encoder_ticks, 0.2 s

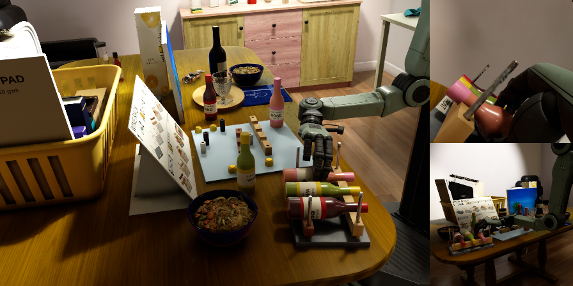R joints 19 3 88 81 -72 -93, 597 73 70, 48 51 -71, 36 62 69, 45, tips 20 24 149, 30 87 150, 8 88 150, -13 52 68. Torso joints 624. Base. Camera 1233 747 666, -39 -79 -47, -88 47 -6
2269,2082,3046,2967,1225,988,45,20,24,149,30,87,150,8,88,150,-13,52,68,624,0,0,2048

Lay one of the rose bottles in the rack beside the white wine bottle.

2269,2081,3048,2966,1225,988,30,20,52,141,29,74,147,8,75,146,-13,52,68,624,0,0,2048
